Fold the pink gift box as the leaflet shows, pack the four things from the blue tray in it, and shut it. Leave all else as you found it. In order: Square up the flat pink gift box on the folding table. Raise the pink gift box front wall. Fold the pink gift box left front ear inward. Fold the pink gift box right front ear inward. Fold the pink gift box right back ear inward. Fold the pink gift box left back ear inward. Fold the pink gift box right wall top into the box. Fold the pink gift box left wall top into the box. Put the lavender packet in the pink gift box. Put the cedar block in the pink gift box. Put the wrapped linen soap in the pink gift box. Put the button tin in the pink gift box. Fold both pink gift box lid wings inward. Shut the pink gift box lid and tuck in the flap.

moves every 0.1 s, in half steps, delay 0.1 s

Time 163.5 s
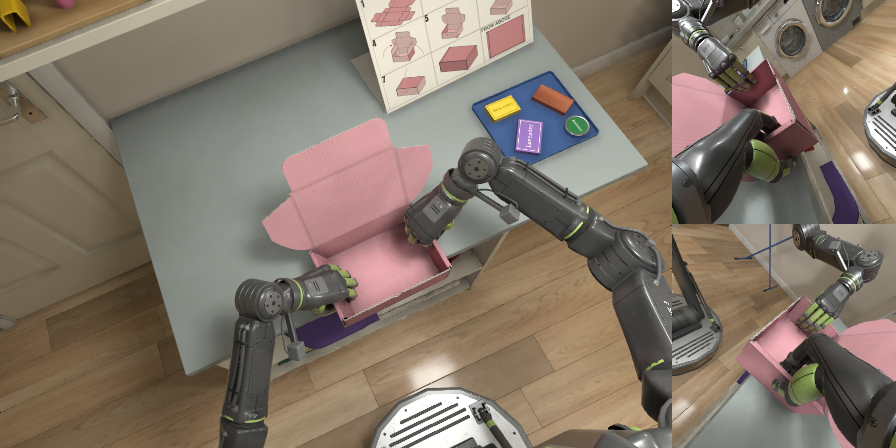C567 R526739338498600500421499438002t517532624i521551626m503549623r488546621l473549609e605707315 L480748309508600504410509457027t516467623i521425625m504424625r487425622l473418609e444721228

L494498498504498490500t500495499i500508499l500501500
L494496498t500495499i500509499m500507499
Lt500494498i500510498m500508498
Lt501493498i500511498m500509498r500502500l500501500
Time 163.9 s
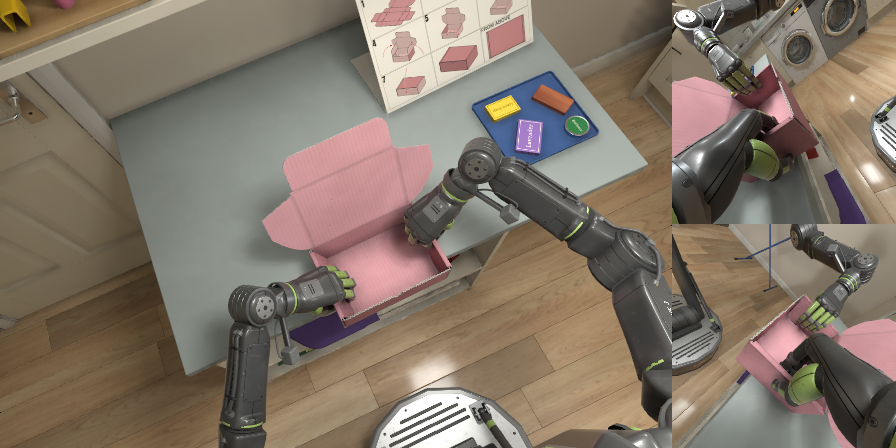C567 R526739338498600500421499439002t517532624i521551626m503549623r488546621l473549609e605707315 L480748309512599506411514457023t516464622i521426625m504426626r487425621l473419609e444722227

L494498498t501492497
Lt501492497i500512498r500503500
Lt501491497m500509498l500501500
L498498500498500508500t501490496i500513497m500510497r500503499
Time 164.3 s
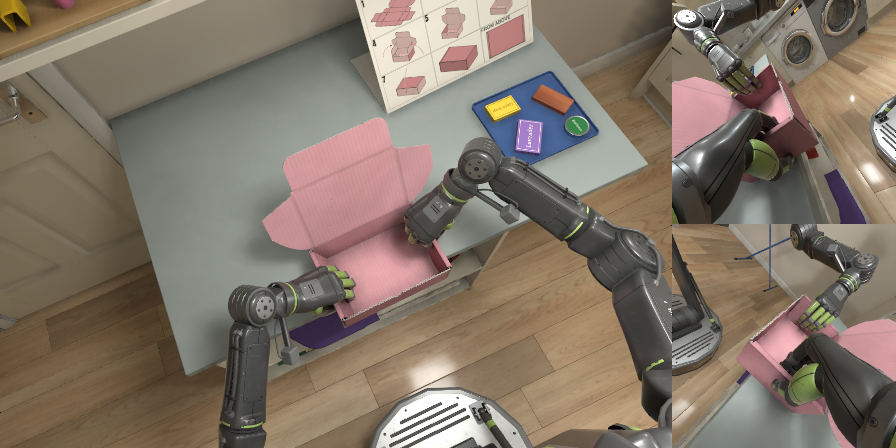C567 R526739338498600500421499439002t517533624i521551626m503549623r488546621l473549609e605707315 L480748309512599506411514457022t516463622i521427625m504426626r487426622l473419609e444722227

L502500502493500518500t501489496r500504499l500501500
L504500502489498524500t501487495i499513497l499502500
L504500502487498525500t501485494r500502500
Lt502483493l500502500
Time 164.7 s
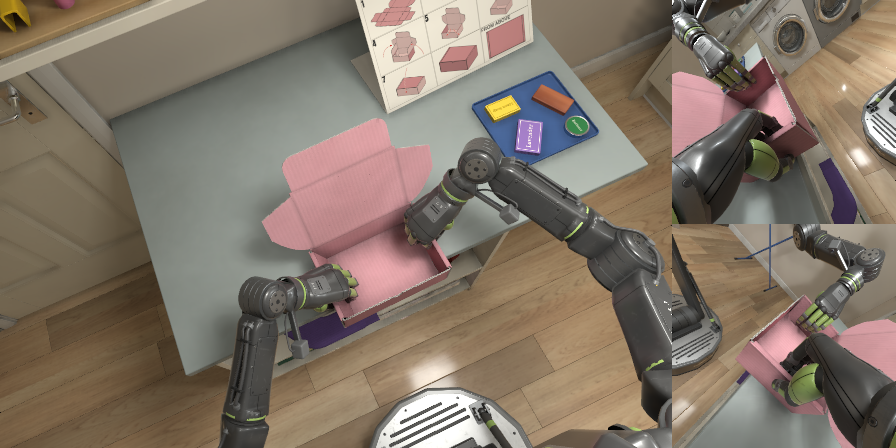C567 R526739338498600500421499439002t517533624i521551626m503549623r488546621l473549609e605707315 L480748309498600499410497457022t516465623i521428625m504428625r487428621l472421609e445719232

L496500498500500500500t502481492i500512497l500502500
L494500498504500492500t502480492i500512498r500502500l500502500
L496500498504500490500t502479491i500513497l500502500
L496500498505498488500
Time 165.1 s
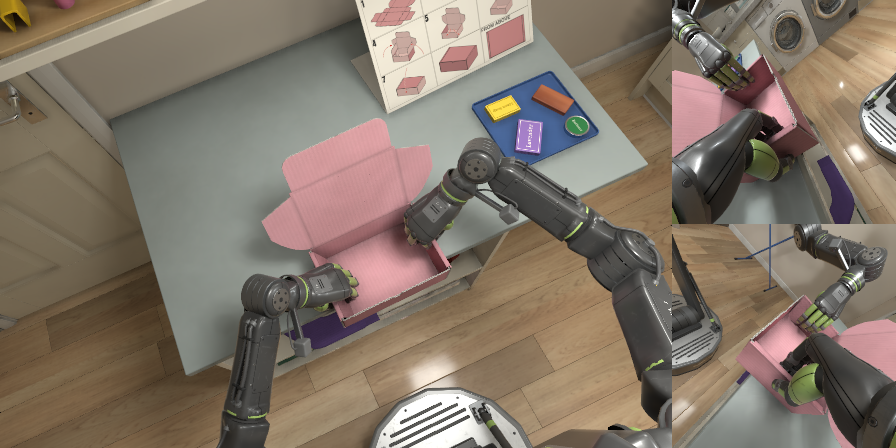C567 R526739338498600500421499438002t517533624i521551626m503549623r488546621l473549609e605707315 L480748309501600501410501457021t516465623i521429625m503428625r487428621l472424609e444719231

L496498498507498486500t503477490i500516497m501510498r500503500l500502500
L498498498507500488500t503476489i500516496l500502500
L498498500507500488500t503476489i499516496m501510498r501504499l500502500
L500498500505500488500t503475488i499516495m500510497r501504499l500502500
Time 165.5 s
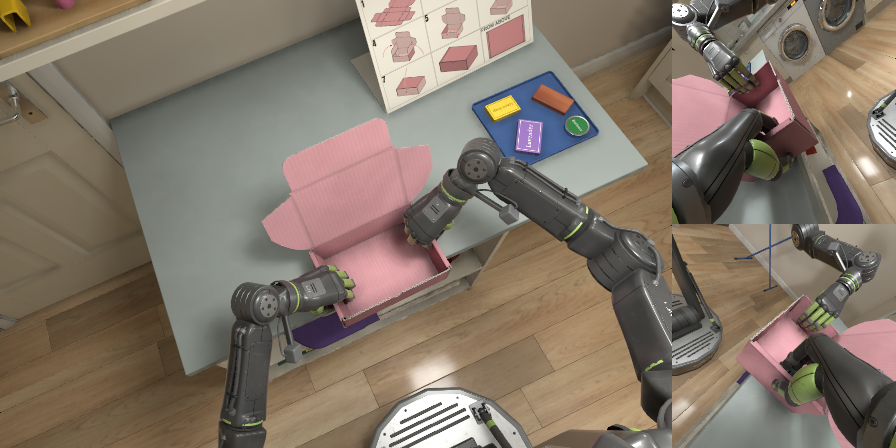C567 R526739338498600500421499438002t517533624i521551626m503549623r488546621l473549609e605707315 L479748309511599506411512457015t516462621i521432625m504431625r487430621l473426609e444721227

L502496500505500488500
L504496500507500488500t503475487i500516495m500509497r500503499l500502500
L504496502506500490500t503475488m500508498r500503500l500502500
L506496502504500490500t503475487i499514496m500508498r500503500l500502500
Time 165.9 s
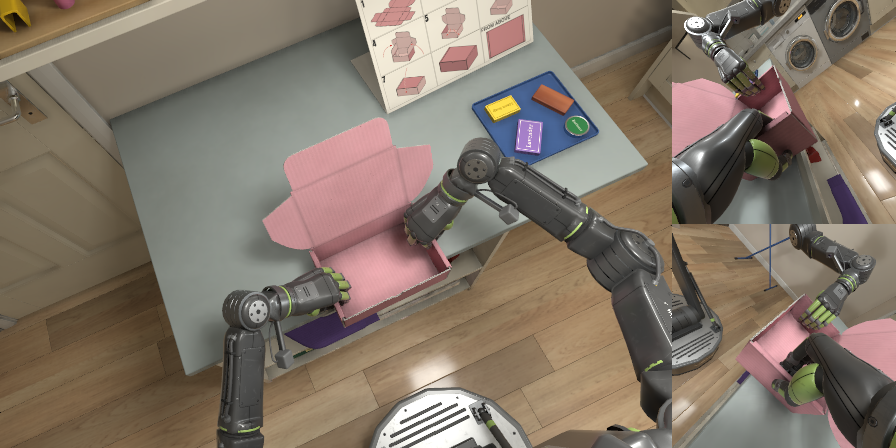C567 R526739338499600500421499439002t517532624i521551626m503549623r488546621l473549609e605707315 L479748308518598509412520457004t516457620i521439623m504437624r488434620l473428609e445723225

L508496502505500488500t503474486i499512496m500508497l500502500
L508496502504500490500t504473485i499513495m501508497r500503499
Lt504471484i500514495m501508497l500503500
Lt504470483r500503500
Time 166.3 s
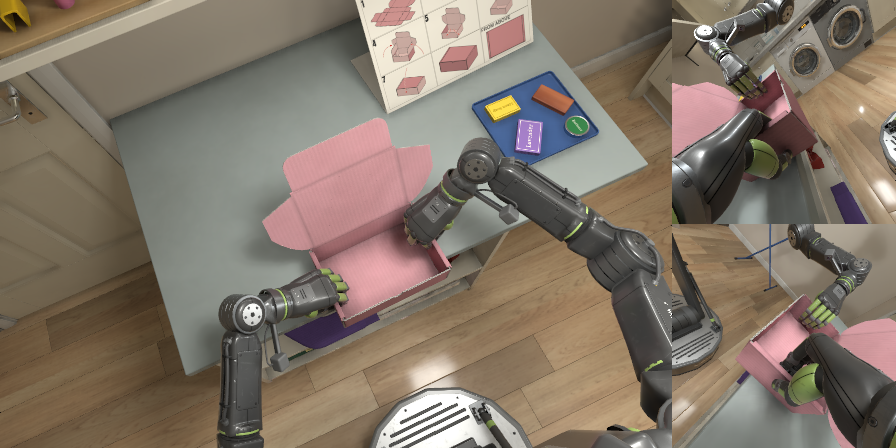C567 R526739338498600500421499439002t517532624i521551626m503549623r488546621l473549609e605707315 L479748308523597511412525459003t516457621i521439624m504439624r488437620l473429609e445723224

Lr500502500
Lt504469482m500508496r500503500
R504512500 L506492504
R498496504 L502488506r500503499
R489490516 L495486520
R483492531500502500500 L486488535502500496500
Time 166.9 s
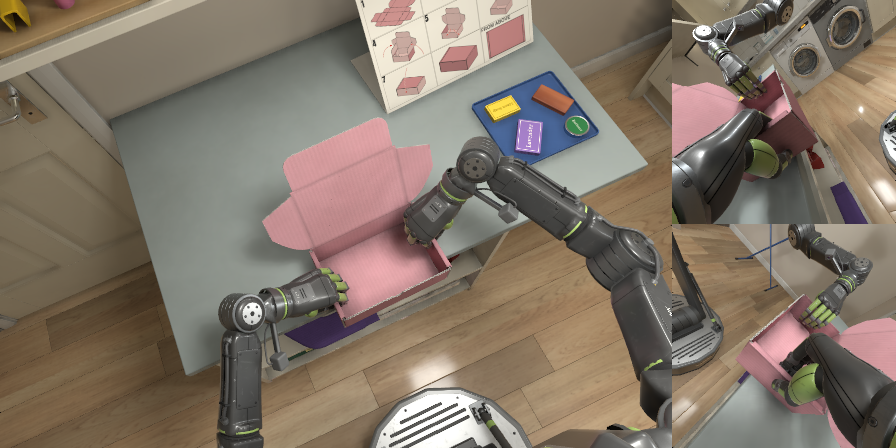C567 R526738339500600500421499439003t517532624i521551626m503549623r488546621l473549609e603705316 L478748309522597510412525459003t516457621i521439624m504439624r488438621l473429609e445723226

R480496537500502500500 L482492543
R480498539500502500500 L482494547502500496500
R480498541 L482494547
R480498541502502500500 L482492549504500496500
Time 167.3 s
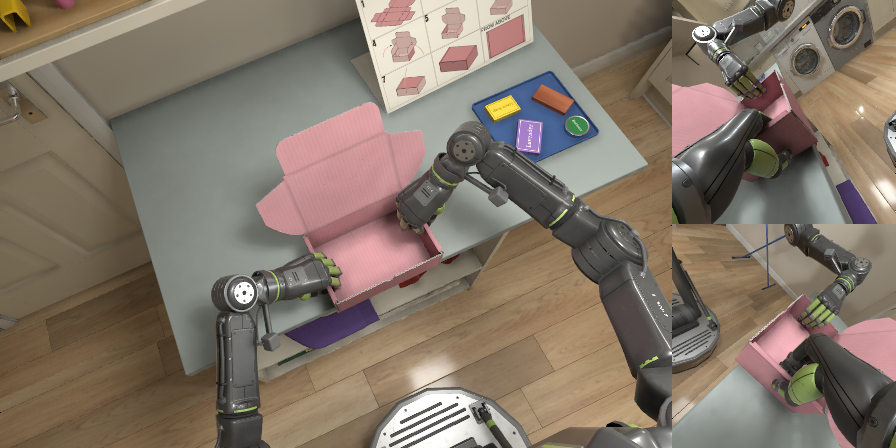C567 R522738347500600499420499440003t517532624i521551626m503549623r488546621l473549609e594701318 L474748319523597510412525460003t516457621i521439624m504439624r488438621l473429609e447719236

R485506529 L488496535502500502500
R493514514 L497500516498498508500
R498516502 L504504504495498512500t504471483m500509496r500504499l501502500
R498514498 L506504500495498512500
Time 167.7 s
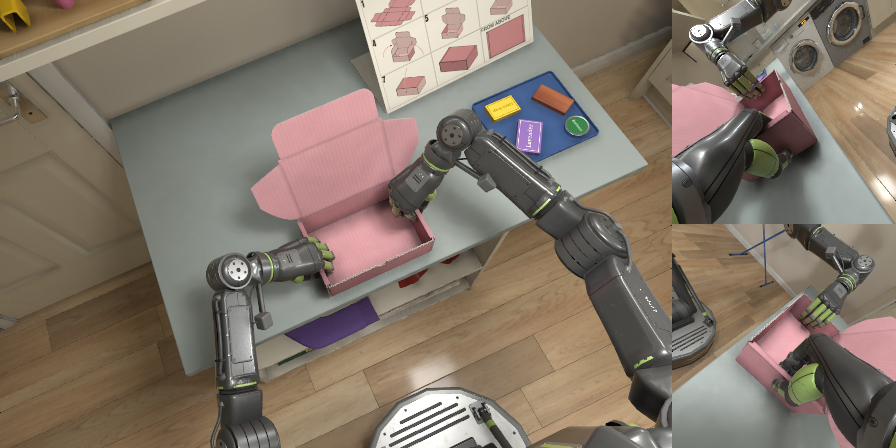C567 R519739353500600500420500440002t517532624i521551626m503549623r488546621l473549609e590699319 L471748325519598508411520460003t516457621i522439624m504438624r488437621l473430609e447715241

R498516498 L506508502493498514500
L506510504493498514500i499515494m501510495r501505499l499502500
R500516498 L506512502493500516500
R500516498498500500500 L506516502493500516500t503473485i499513495m501509496r500504499
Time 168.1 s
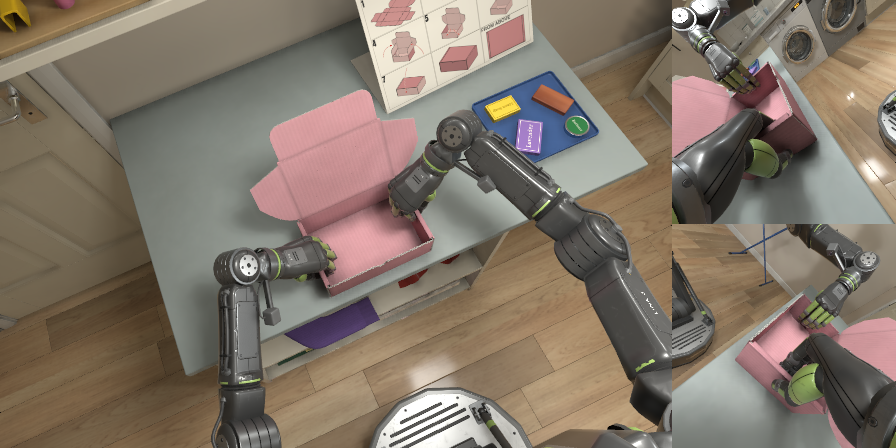C567 R519739353500600500420500441002t517532624i521551626m503549623r488546621l473549609e589699319 L471749325509600504409510459003t517457621i522439624m504439624r488438621l473432609e448713244

L504510502493498512500t501487494i499506498m500504498r500502499l501500500
L504500502t499500500i500499500m499499500r500499500l501498500
L504498500t500502500i500497500m499497500r500497500l501496500
L502498500t500503500i500495501m500495501r500495500l500494500
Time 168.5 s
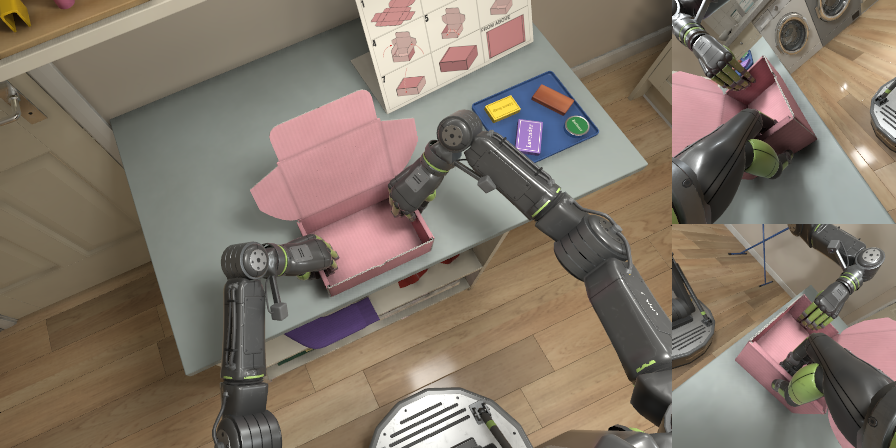C567 R519739353499600500420499441002t517532624i521551626m503549623r488546621l473549609e589699319 L471749325502600501409503459007t517460622i521438624m504438624r488438621l474432609e448713245

L500486504t499511501i500491501m500492501r500492500l499494500
L500468508t498515502i500495501m500495501r500495501l499499500
L499456512500500502500
L497454512r500499500
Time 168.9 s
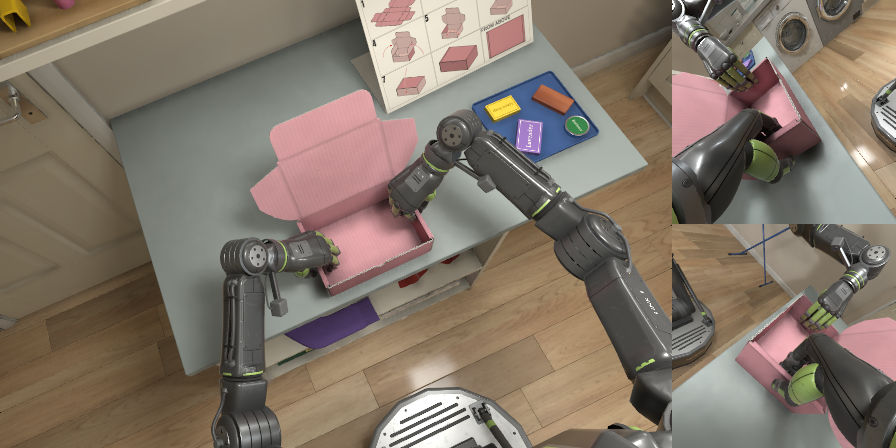C567 R519739353499600500420499441002t517532624i521551626m503549623r488546621l473549609e589699319 L471744327502600501409502459027t515472623i522431625m504431625r488430621l473427609e448710247

L497454512498500502500
L497454512i500499500
L495456512
L492458510500500502500
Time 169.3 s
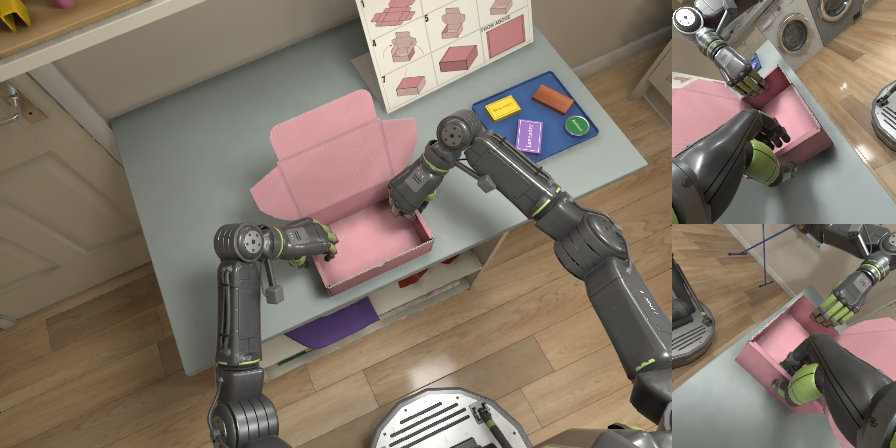C567 R519739353499600500420499440002t517532624i521551626m503549623r488546621l473549609e589699319 L471735329501600500409501459031t515476624i522430625m504431625r488430621l473428609e447704251

L484464503
L472474493
L472486491
hold
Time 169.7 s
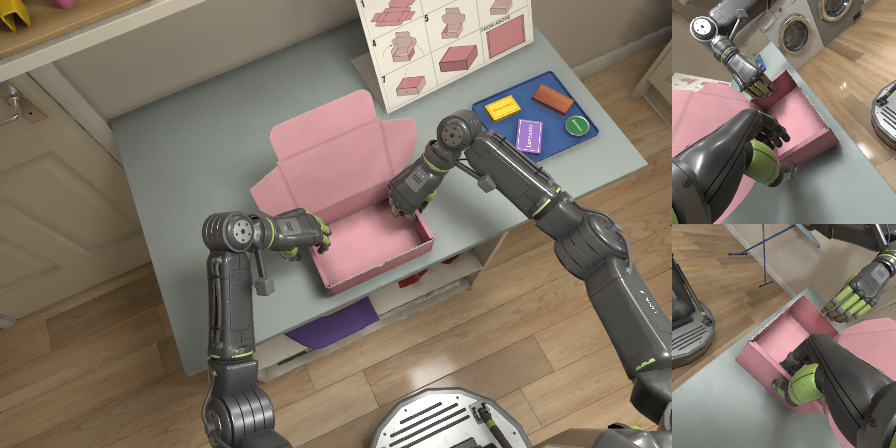C567 R519739353499600500420499440002t517532624i521551626m503549623r488546621l473549609e589699319 L466728330500600500409500459031t515476624i522430625m504431625r488430621l473428609e446701252

hold
hold
L500508500
L498516500500498500500
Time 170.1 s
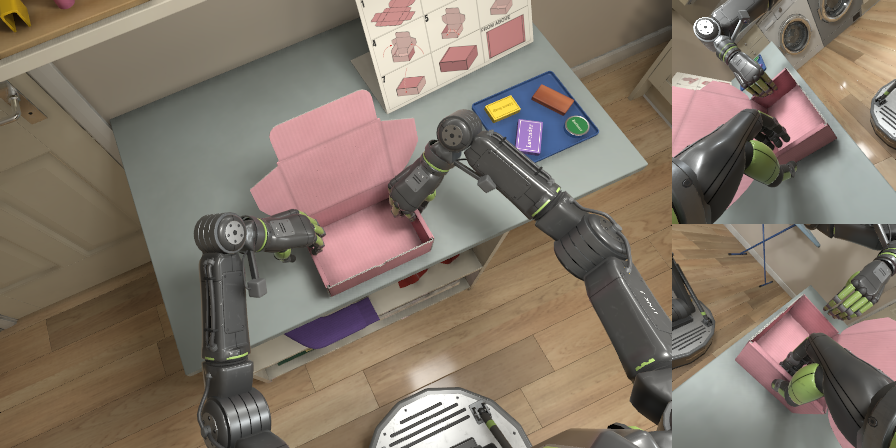C567 R519739353499600500420499441002t517532624i521551626m503549623r488546621l473549609e589699319 L465729329500600500409500459031t515476624i522430625m504431625r488430621l473428609e446701252

L498518500
L498516498
L498514498
L498514498m500499501
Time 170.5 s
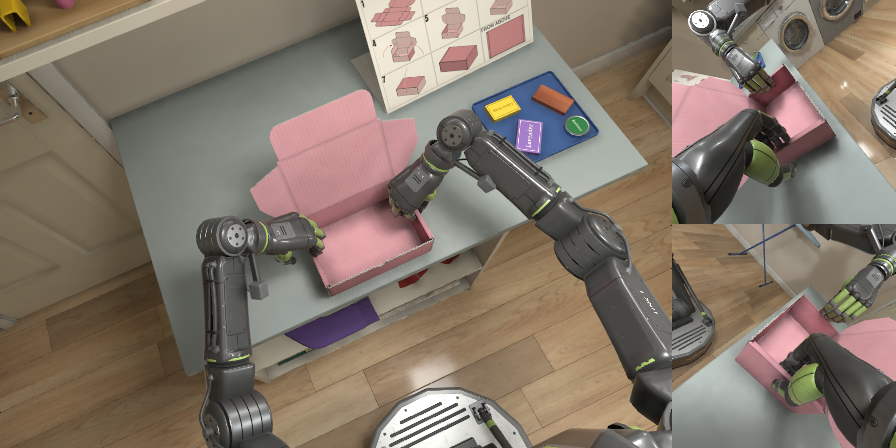C567 R519739353499600500420499441002t517532624i521551626m503549623r488546621l473549609e589699319 L465732329500600501409500458031t515476624i522430625m504431624r488430621l473428609e446703251

L498520498i499500500
L496526498
L494532498m500497502
L494536496
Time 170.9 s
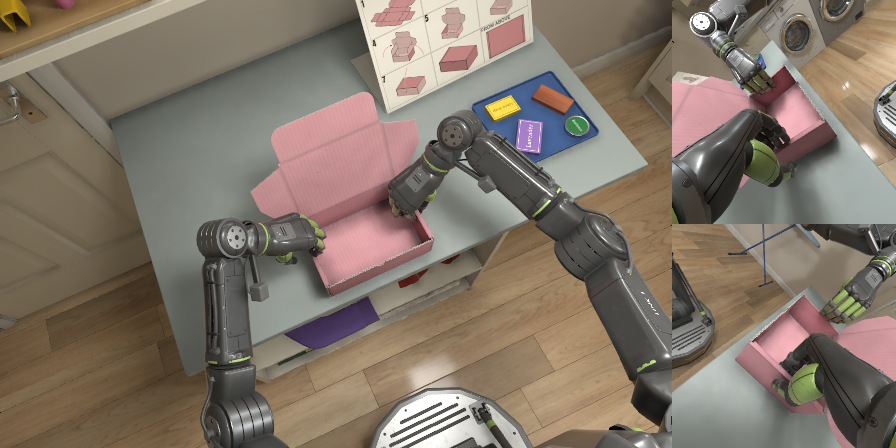C567 R519739353499600500420499441002t517532624i521551626m503549623r488546621l473549609e589699319 L466732330501600502409502458029t515476624i521431625m504433623r488430621l473428609e446703251

Li500498501m500496504
Lm500494505
hold
Lm500492506
R500514500t503533486i498479490m501495497r501497499 L492526494m500491507
R500508500t501512496i499493497m501498499r500499500 L492504494m500490507
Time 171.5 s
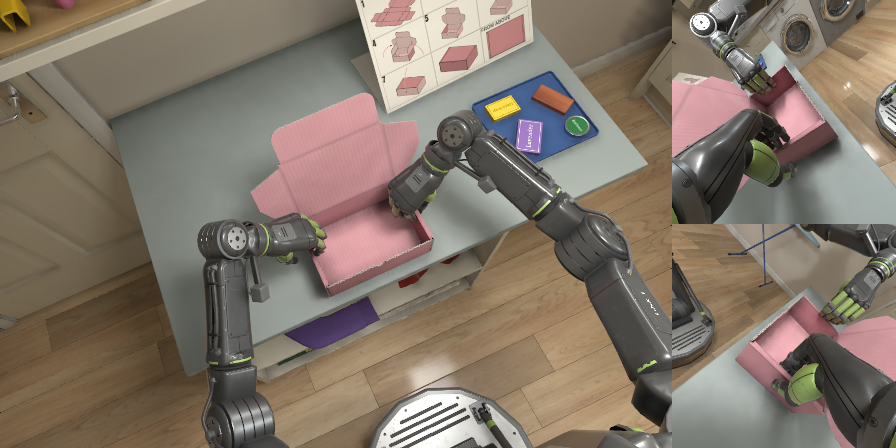C567 R519739353499600500420499440002t517532624i521551626m503549623r488546621l473549609e589699319 L466733330501600503409503458030t515476624i521429626m504434622r488430621l473428609e446704251

R500502498t500499500i500501500m500501500r500501500l500501500 L492480494t500507501i500493500m500481507r500493500l500493500
R500500498t500497500i500503500m499503500r500504500l500504500 L496468496t500510500i500489499m499476504r500490500l500490500
R502496498t500496500i500505500m499505500r499505500l500505500 L500460494498498502500t500505500i500496499m499489500r500495500l500496500
R502474496t499486500i500520499m499518501r499525502l500521500 L489466473498486498500t500510500i500492500m500496497r500491500l500491500
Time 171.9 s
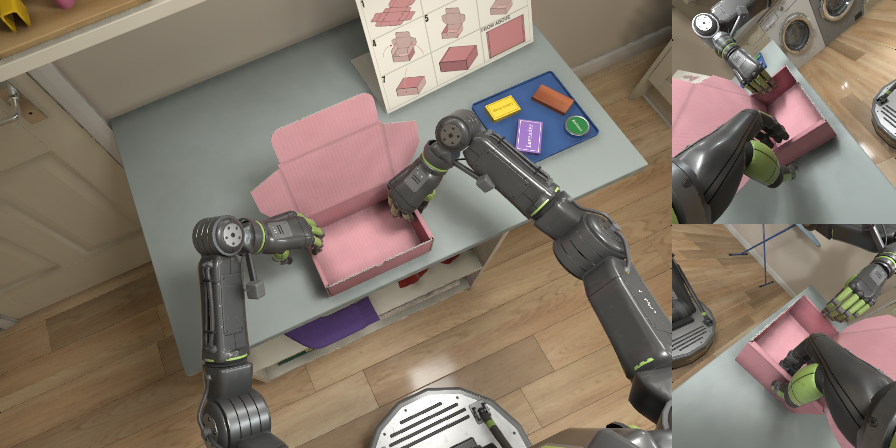C567 R519739353500600499420500440008t517529624i521554626m503551623r488548621l473552609e589699319 L464728330500600500409500458052t515483624i521421625m504413629r488422621l473420609e445701251

R502452496t498479500i500528499m500522502r499527501l499529500 L474474455500472492500m500502497
R500442496t498487500i500521499m501523502r500520500l500523500e502470510 L465482444500466490500
R506446498500502500500t499503500i500502500m502506501r501505499l500505499 L465484444498464490500
R537470514500516500500t500497500i500506500m501511500r501511499l501509499 L464484448498464490500
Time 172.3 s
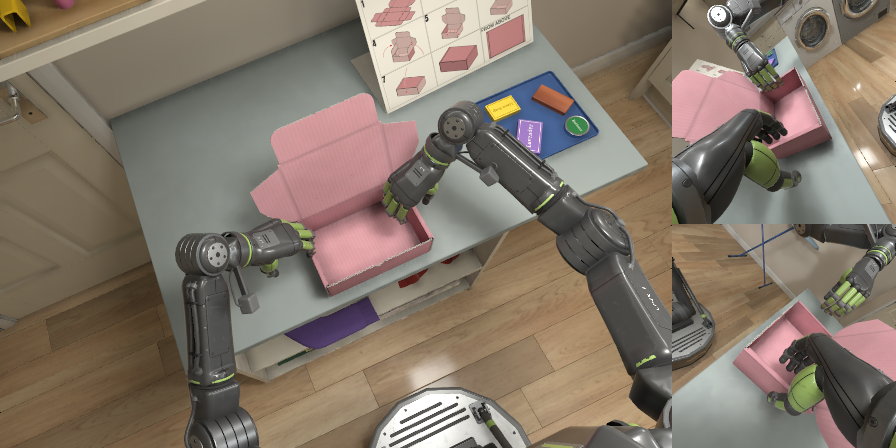C567 R519730353500600500420499441051t515512624i521580625m503576625r486575622l472580610e591694321 L459723320505600501420505440062t515491624i521415626m504414625r488415621l473412609e438706238

R573496527500530500500t500487500i500515500m501517500r501519500l500516497 L466484450500466490500
R591512532500538500500i500515500 L468482448500466492500
R593510532500538500500m500509500 L468482448498466492500
R591510530500536500500 L466484448498466490500
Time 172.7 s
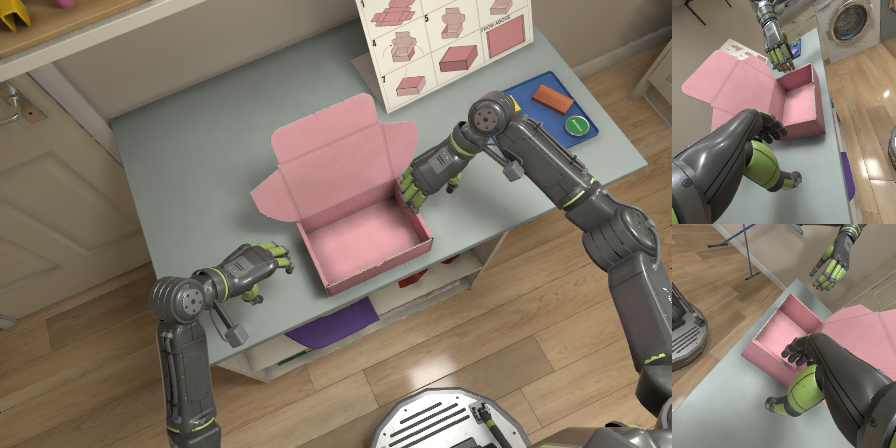C567 R534729359500600499408500460075t515502624i521592626m504592625r488593622l472594607e607698319 L451720310512599503439510421062t515492624i521415626m504414625r488415621l473412609e432708223

R587510530500536500500 L466484446498466490500
R587510530500538500500 L464484446498464490500e481494427
R589510530500538500500 L464484448500464492500
R589510530500538500500 L466484448500466492500
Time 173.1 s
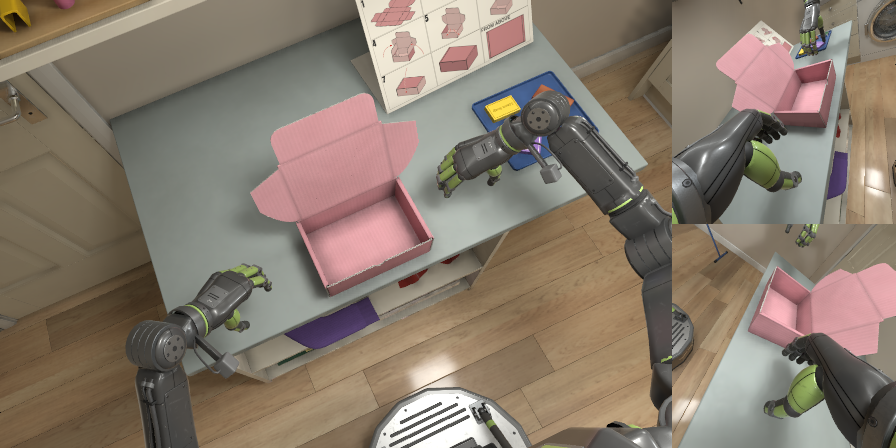C567 R553732366499600499401499487078t515500624i521593626m504593625r488594622l472595607e623699314 L444717299518598506463513408062t515492624i521415626m504414625r488415621l473412609e429708207

R589510530502536498500 L468484446498466490500
R589510532502536498500 L466484446498466490500
R583508530500534500500 L466484448498466492500
R551504516500522500500 L466484448500466492500
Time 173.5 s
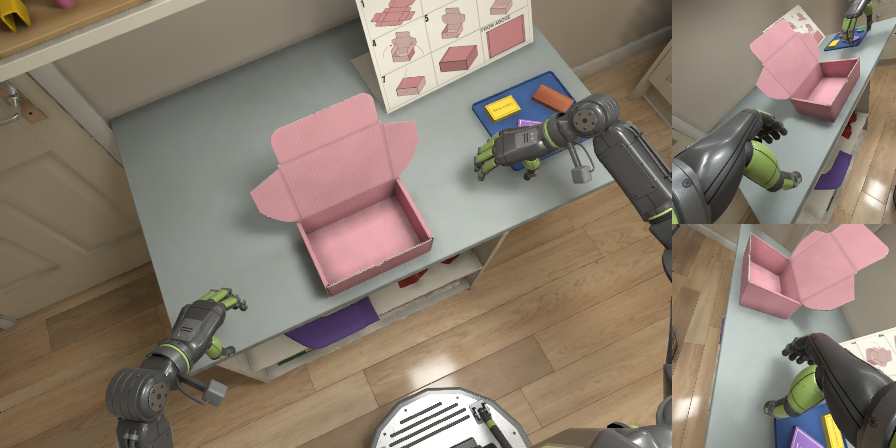C567 R572734373499600500401500515078t515500624i521593626m504593625r488594622l472595607e634699309 L437713288522597512489514402062t515492624i521415626m504414625r488415621l473412609e427705191

R518500505 L468486450500468492500
L480490467498480494500
hold
hold
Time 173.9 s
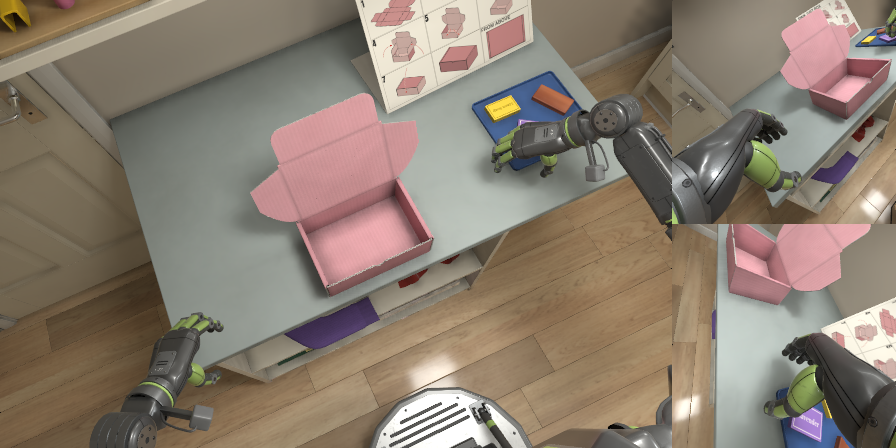C567 R576734375499600500402499521078t515500624i521593626m504593625r488594622l472595607e635699308 L431711280524596516508514401062t515492624i521415626m504414625r488415621l473412609e428703182

hold
hold
hold
L502498494
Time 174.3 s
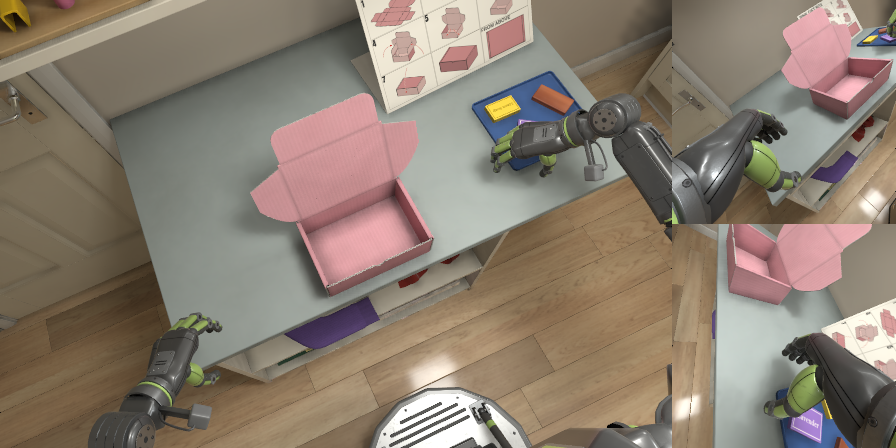C567 R576735375500600500402500521078t515500624i521593626m504593625r488594622l472595607e635699308 L431711280524596515508514401062t515492624i521415626m504414625r488415621l473412609e428703182

R500498496
hold
L500498498
hold
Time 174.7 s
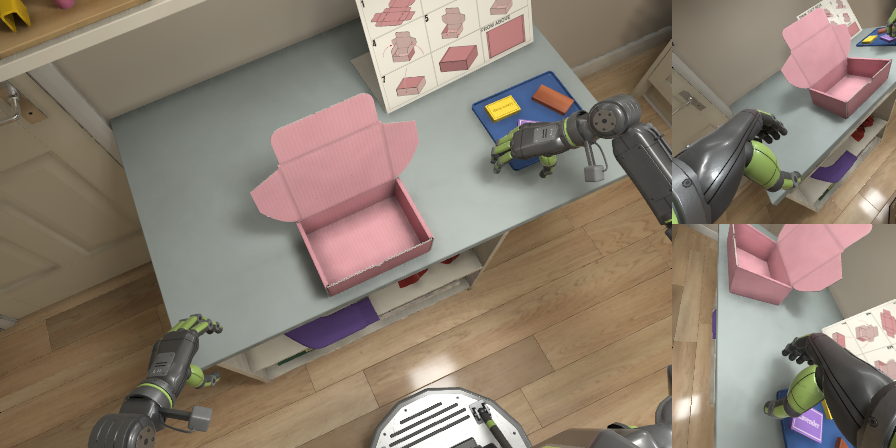C567 R576735375500600500402500521078t515500624i521593626m504593625r488594622l472595607e636699308 L431711280524596515508514401062t515492624i521415626m504414625r488415621l473412609e428703182

hold
B503497500
B511489500
B522477500
R506504508 B531467499
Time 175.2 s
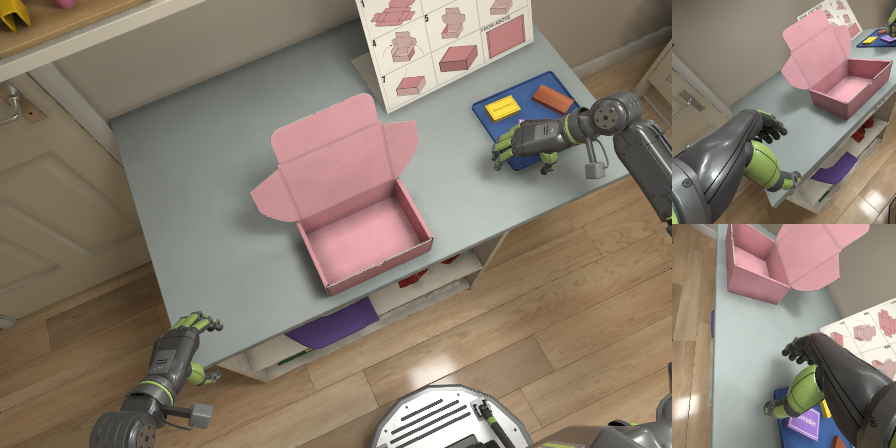C567 R577733379500600501402500521078t515500624i521593626m504593625r488594622l472595607e638699314 L433711284525596516508514401062t515492624i521415626m504414625r488415621l473412609e431703188

B536461499
B536462499
B531467499
B522476499
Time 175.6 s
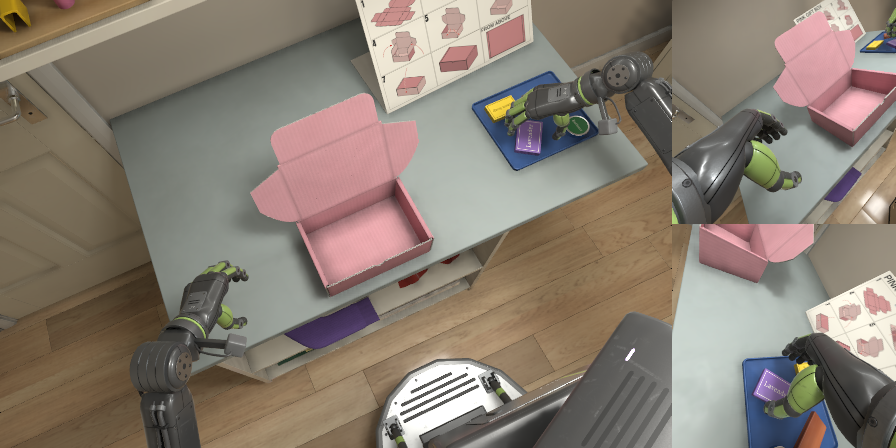C567 R588736403499600499402499521078t515500624i521593626m504593625r488594622l472595607e647699334 L443711308524596514508513401062t515492624i521415626m504414625r488415621l473412609e439703209

B511488500
hold
hold
hold
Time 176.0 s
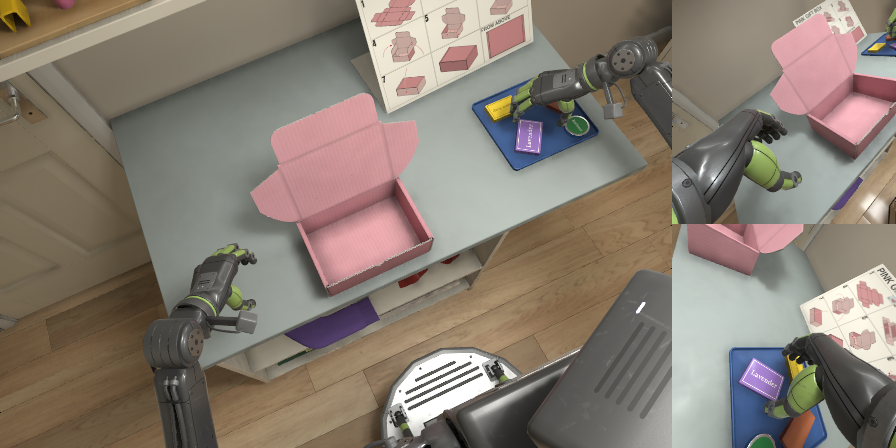C567 R589734405499600500402500521078t515500624i521593626m504593625r488594622l472595607e649699338 L444711310524596515508514401062t515492624i521415626m504414625r488415621l473412609e441703212

hold
hold
hold
hold
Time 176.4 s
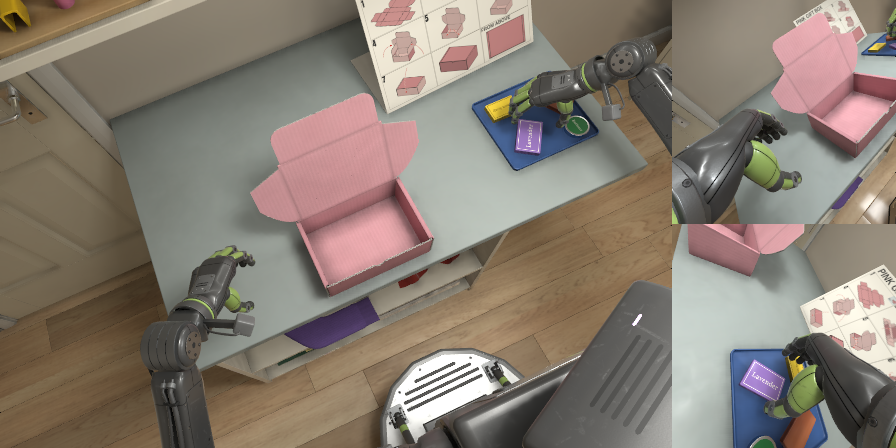C567 R589735405500600500402500521078t515500624i521593626m504593625r488594622l472595607e648699338 L444711310524596515508513401062t515492624i521415626m504414625r488415621l473412609e441703213

hold
hold
hold
Rt500499500i500501500
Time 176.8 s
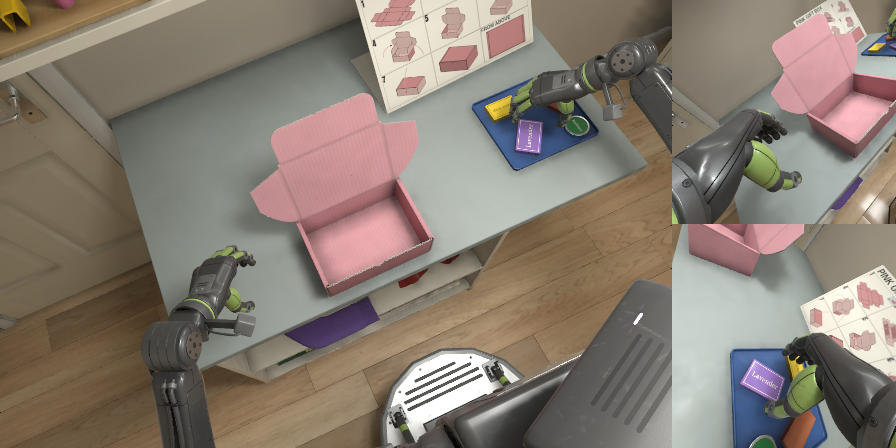C567 R589734405500600500402500521078t515500624i521593626m504593625r488594622l472595607e648699338 L444711310525596515508514401062t515492624i521415626m504414625r488415621l473412609e441703213

Rt500496500i501505500m501503500r500489499l500497502
Rt500492500i502509500m501507500r500465488l502478503
Rt500490499i502510499m502511500r502451465l507450489
Rt500492499i502506499m502510500r503463451l507449461
